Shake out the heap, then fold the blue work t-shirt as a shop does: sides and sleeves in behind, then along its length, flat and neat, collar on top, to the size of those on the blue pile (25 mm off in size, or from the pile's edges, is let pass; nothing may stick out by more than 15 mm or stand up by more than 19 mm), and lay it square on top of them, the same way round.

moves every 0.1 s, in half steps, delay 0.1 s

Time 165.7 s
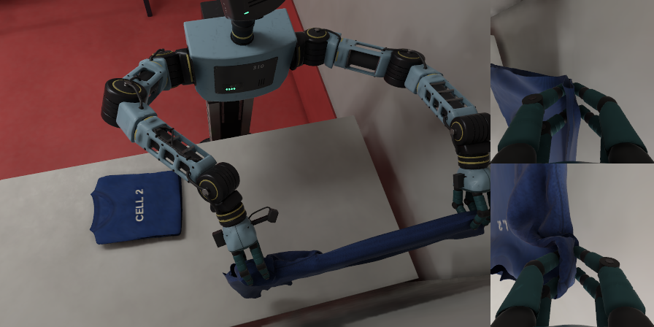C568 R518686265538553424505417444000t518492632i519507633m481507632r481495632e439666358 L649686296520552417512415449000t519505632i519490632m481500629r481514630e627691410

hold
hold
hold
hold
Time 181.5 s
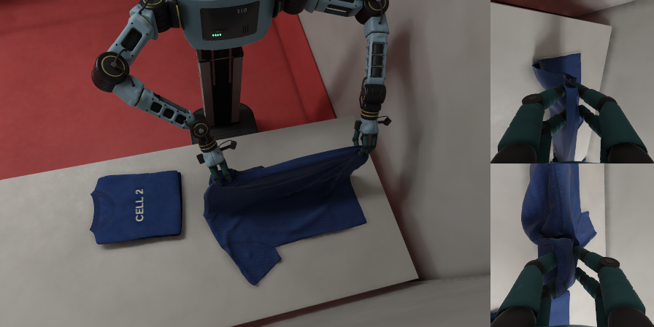C568 R496781353537576446512438422000t518492632i519507633m481507632r481496632e413701404 L628781384503577436518437424000t519505632i519490632m481500629r481514630e622711491

R484552559506498500500 L484550561506500502500
R484552559 L484550559506500502500
R484552559506500500500e494530504 L486550561506502502500
R484550559506500500500e496528504 L486550559506502504500
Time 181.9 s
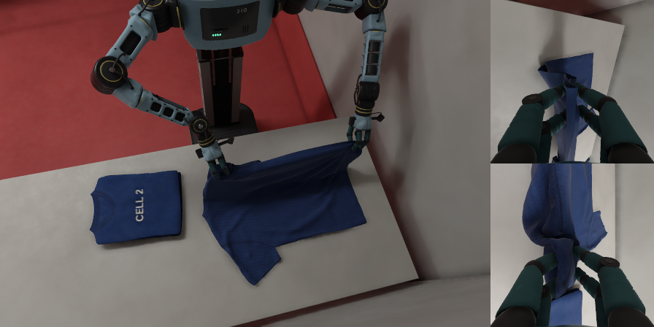C568 R494790362537577448513441421000t518492632i519507633m481507632r481496632e410706405 L625790393502579439519440422000t519505632i519490632m481500629r481514630e622711496

R484550559506500500500 L484550559506502504500
R484550559506498500500 L484550561506502504500
R482548559506498502500 L484546561506502502500
R482544559 L484542561
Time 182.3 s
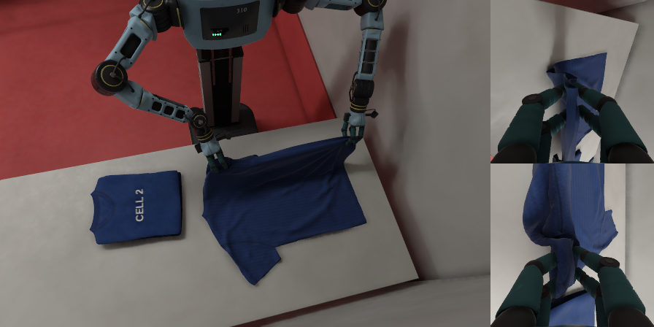C568 R492798371537579451513443419000t518492632i519507633m481507632r481496632e409711406 L623798402499581441519442421000t519505632i519490632m481500629r481514630e622711499

R482540561 L484538561
R484536563e479546519 L482536563
R484534563e479546521 L482532563
R482532563e481542521 L482532563
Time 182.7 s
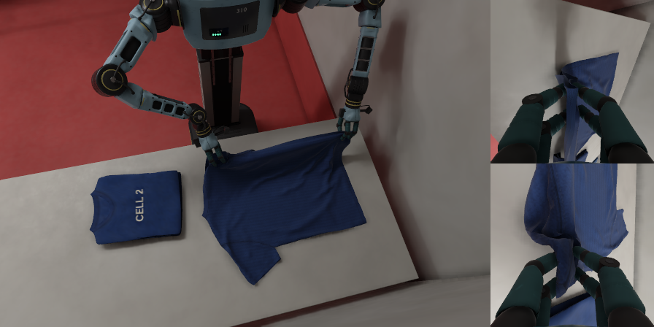C568 R490805381537580452514445418000t518492632i519507633m481507632r481496632e407717408 L621805412499582442519444419000t519505632i519490632m481500629r481514630e622711503

R482530563e487534517 L482530563
R482530563e489530515 L484530563
R484530561e491528513 L484528561
R487522545e495520510 L487522545
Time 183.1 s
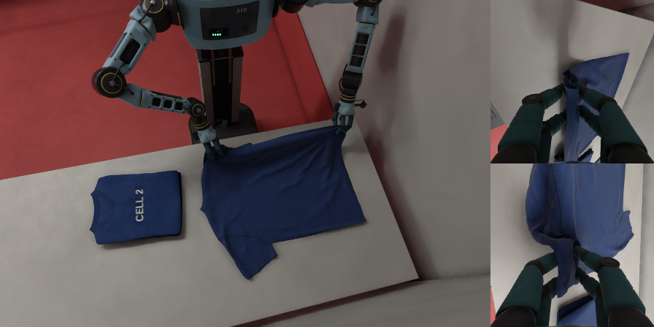C568 R488810390537580452514445418000t518492632i519507633m481507632r481496632e404723411 L619810421499582443519444420000t519505632i519490632m481500629r481514630e621710507

hold
hold
L496502506
hold
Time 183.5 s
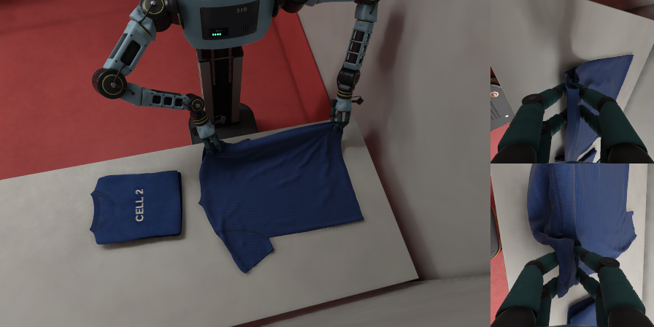C568 R486813396537580452514445418000t518492632i519507633m481507632r481496632e403726412 L618812427498582443519444419000t519505632i519490632m481500629r481514630e621710509

hold
R498498502
hold
hold
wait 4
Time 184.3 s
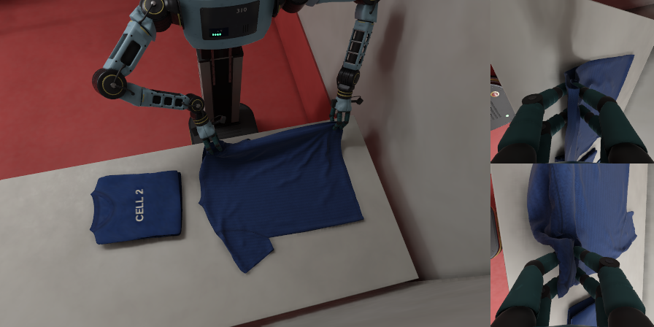C568 R486813396537580452514445418000t518492632i519507633m481507632r481496632e404726412 L618813427498582443519444419000t519505632i519490632m481500629r481514630e621710509

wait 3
L498498502
Re498502500 Le500504506
R498498502e494506500 L498496502e497508510
Re492508499 Le497514514
Re490512499 Le497518518
Re488514501 Le495522522
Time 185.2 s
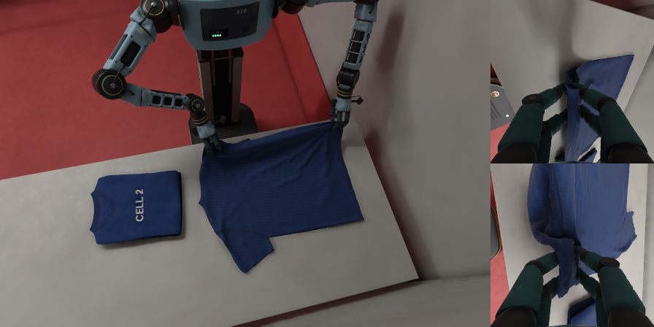C568 R486813396537580452514445418000t518492632i519507633m481507632r481496632e403727412 L618812427498582443519444419000t519505632i519490632m481500629r481514630e621711510

Re488518501 Le494524524
Re486518501 Le492526526
Re486520501 Le492528526
R498498502e486522503 Le492530526
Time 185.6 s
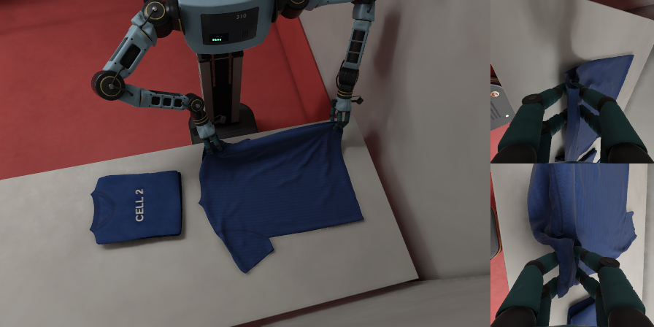C568 R486812396537580452514445418000t518492632i519507633m481507632r481496632e401729412 L618812427499582443519444419000t519505632i519490632m481500629r481514630e620714514

Re486522503 Le492528524
Re486522503 Le492528524
Re488522503 Le491530521
Re488522503 Le491530521
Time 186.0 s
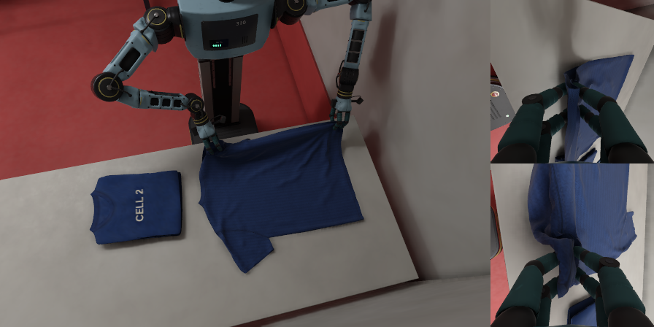C568 R486812396537580453514445418000t518492632i519507633m481507632r481496632e399733413 L618812427499582443519444419000t519505632i519490632m481500629r481514630e618719518

Re488522503 Le491532521
Re488522505 Le489532519
Re490522505 Le489532519
R498500502e490522505 Le489534519
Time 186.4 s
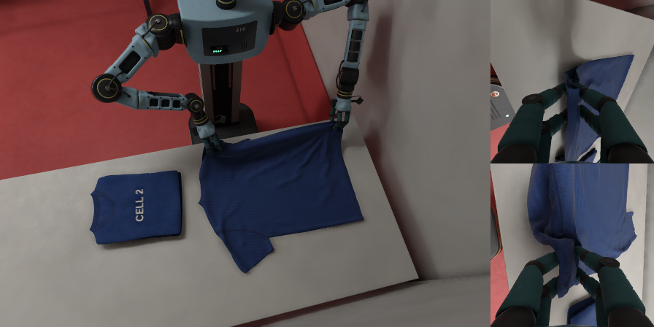C568 R486812396537580452514445418000t518492632i519507633m481507632r481496632e397736413 L618812427499582443519444419000t519505632i519490632m481500629r481514630e617723521

Re490524505 L498500502e489536519
Re490522505 Le489536519
R498502500
L498500502
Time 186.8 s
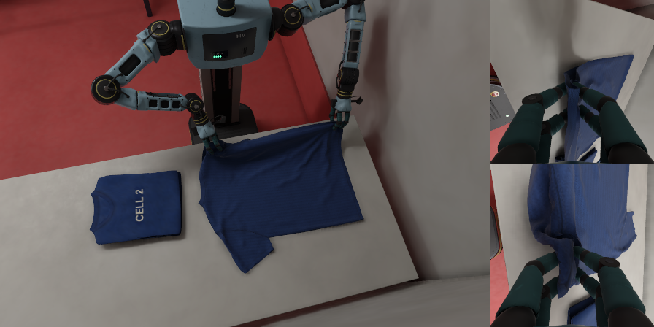C568 R486812396537580452514445418000t518492632i519507633m481507632r481496632e395740414 L618812427499582443519444419000t519505632i519490632m481500629r481514630e615729525

hold
R498500502
hold
hold
hold
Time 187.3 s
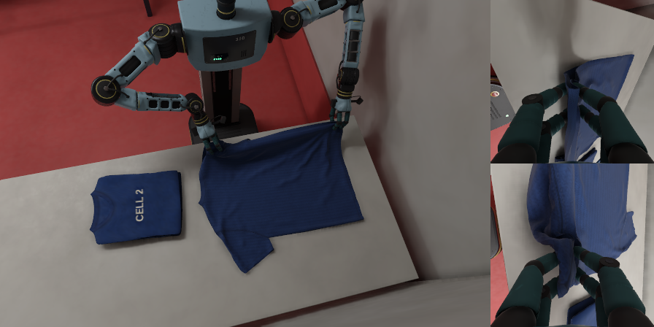C568 R486813396537580452514445418000t518492632i519507633m481507632r481496632e395741414 L618813427498582443519444419000t519505632i519490632m481500629r481514630e615730525

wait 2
R498502502 L498500502
R498510504502500502500 L498508504502498500500
R498518506504500506500 L496518506506498500500
R497524508505498508500 L495528508508498501500
R497526508505498510500 L495532508510498501500
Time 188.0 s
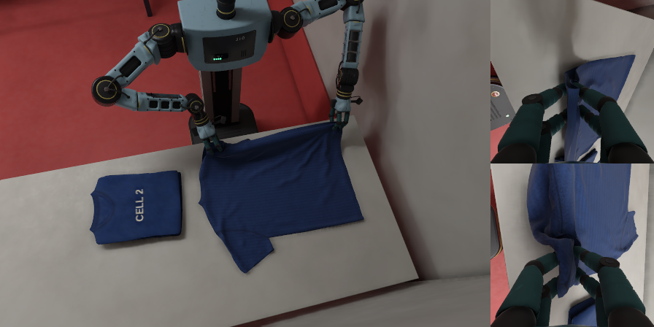C568 R486814396536581453515445418000t518492632i519507633m481507632r481496632e396742414 L617814427499582443519445419000t519505632i519490632m481500629r481514630e615730525

R499526508505498510500 L496530506510498499500
R500524506507498510500 L498526504510498499500
R498518500513498509500 L498520500516498501500
R500512496521498509500 L500514496522500503500
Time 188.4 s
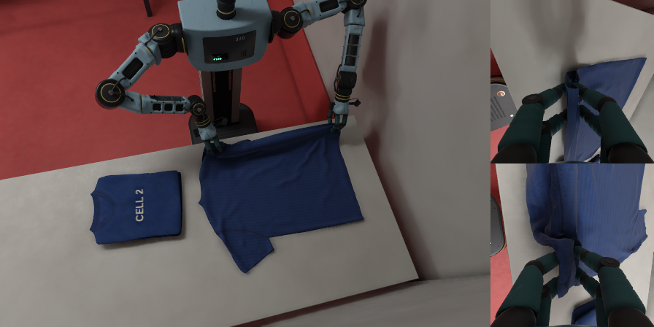C568 R486818397532584456519449416000t518492632i519507633m481507632r481496632e399743412 L617819428499585448520449416000t519505632i519490632m481500629r481514630e616732522

R501506490526500508500 L501506492528500506500
R501504488530500508500r500536472 L501502488530500508500
R501502486530500508500 L501500484530500508500
R503498484532500506500e517476487 L501498484532500508500
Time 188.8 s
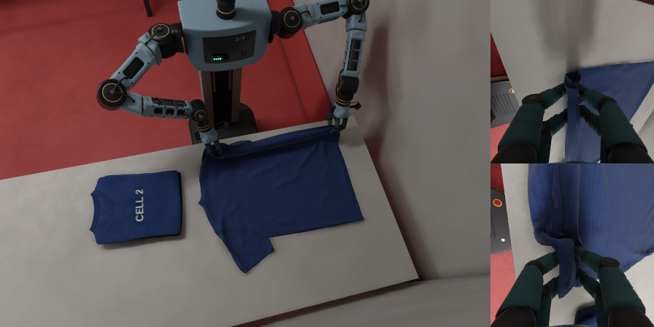C568 R487820396528590467521461411000t518492632i519507633m481507632r481496632e401741410 L617821427497591460522461410000t519505632i519490632m481500629r481514630e618734517

R503498484532500506500e521478487 L501498484532500508500e511518461
R503498482532500506500e523482487 L501498484532500506500e514530445
R503500482532500508500e525486486 L503500482532500506500
R503500480532500508500 L503500478532500506500
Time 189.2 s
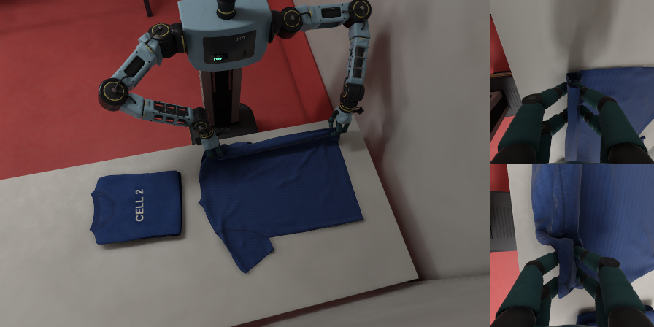C568 R487820394524595483523477405000t518492632i519507633m481507632r481496632e404737408 L618821425493597475523477405000t519505632i519490632m481500629r481514630e621738509

R503502478532500508500 L504500476532500508500
R504502476530502506500 L503504478532500508500
R506502476530500506500 L504502476532500506500
R504504476530500506500 L504502476530500506500
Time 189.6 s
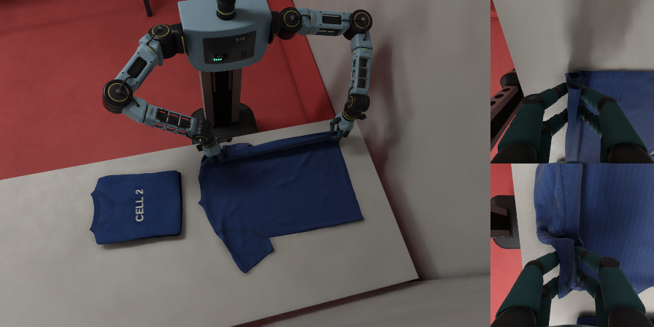C568 R488821391520598499523495403000t518492632i519507633m481507632r481496631e408737406 L619822422489599492523495403000t519505632i519490632m481500629r481514630e622743499

R506504474532500506500 L504504474530500506500
R504506474532500508500 L504504474530500506500
R506506472532500508500 L506506472532500506500
R506508472530500506500 L504508472532500506500
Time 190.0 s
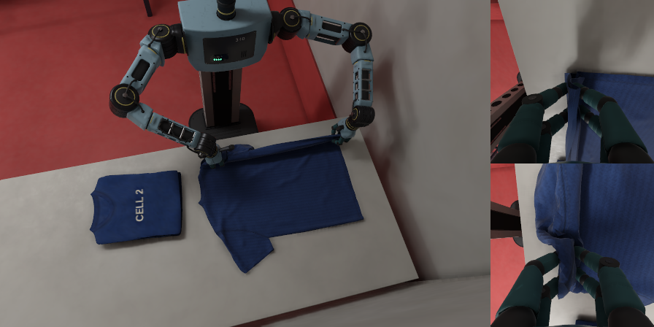C568 R489822387516597516523512403000t518492632i519507633m481507632r481496631e413739403 L620823418485598509523512403000t519504632i519490632m481501629r481514630e621747487

R506510470530500506500 L504510470532500506500
R506512470530500506500 L504510470530500506500
R506512470530500506500 L506510468530500506500
R506512472530500506500 L504510470528500506500
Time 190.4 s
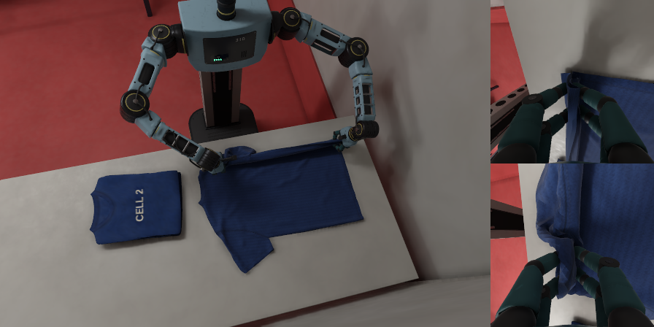C568 R490823382513594532522529407000t518492632i519507632m481507632r481496631e421743401 L621824413481595526522530407000t519504632i519490632m481501629r481514630e617751472

R503508480522500505500 L501506478522500503500
hold
hold
hold
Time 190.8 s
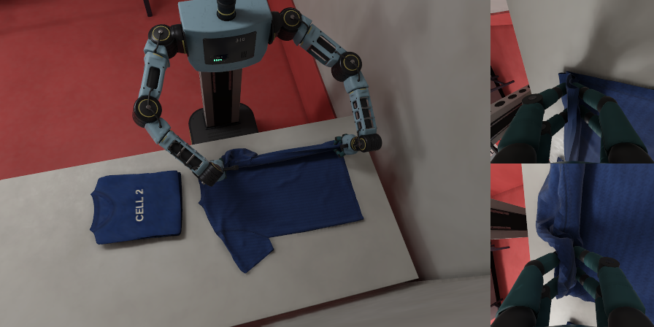C568 R491825378510589545521542412000t518492632i519507632m481507632r481496631e430748400 L621826409478590538521542412000t519504631i519490632m481501629r481514630e611754459

hold
hold
hold
hold
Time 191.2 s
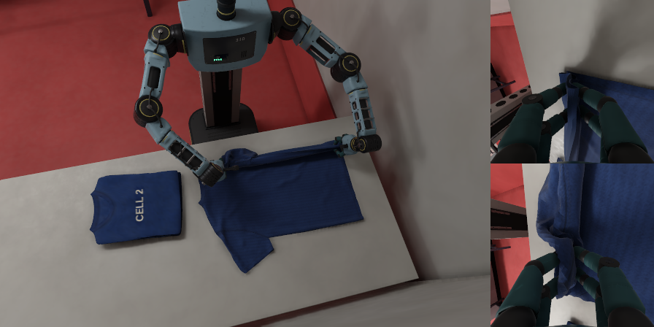C568 R491825378510589545521542412000t518492632i519507632m481507632r481496631e430748400 L621826410478590538521543412000t519504631i519490632m481501629r481514630e610754459

hold
hold
R501494490496500500500
R505488478490500497500
R510482469486500497500e512488497
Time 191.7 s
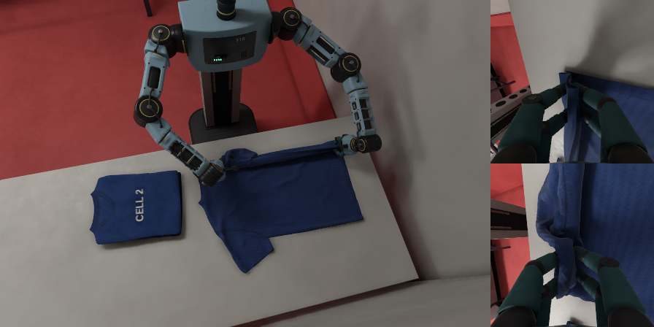C568 R491825378510589545521542412000t518492632i519507632m481507632r481496631e431748400 L621826409478590538521542412000t519504631i519490632m481501629r481514630e610754459

R512480465486500497500e514482499
R512482463486500497500
R510486465486500497500
R510490465484500497500
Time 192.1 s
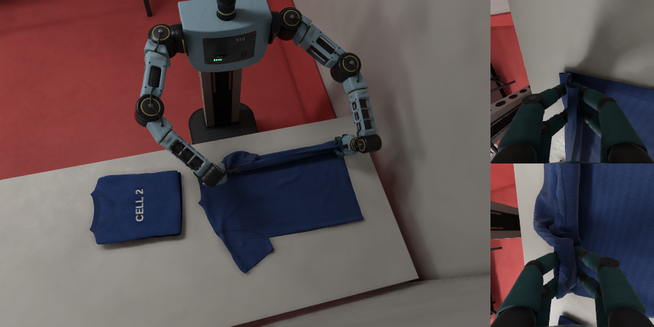C568 R493822372511592538522535409000t518492632i519507632m481507632r481496631e432746399 L621826409478590538521542412000t519504631i519490632m481501629r481514630e610754459

R510492467484500495500
R510496469482500495500
R510500469482500497500
R510502471484500497500
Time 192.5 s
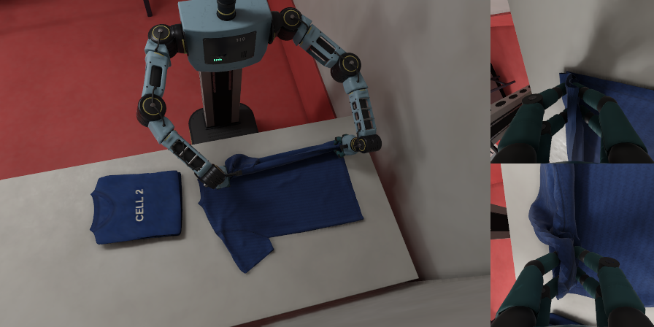C568 R495821367513594531522527406000t518492632i519507632m481507632r481496631e434745399 L621826409478590538521542412000t519504631i519490632m481501629r481514630e610754459

R510502469484500497500
R510504469484500495500
R510502471484500495500
R505502480488500497500
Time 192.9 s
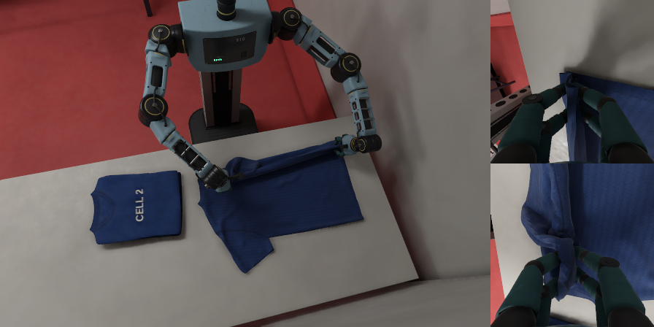C568 R497822361515596523522519404000t518492632i519507632m481507632r481496631e436745399 L621826409478590538521542412000t519504631i519490632m481501629r481514630e610754459

hold
hold
hold
hold
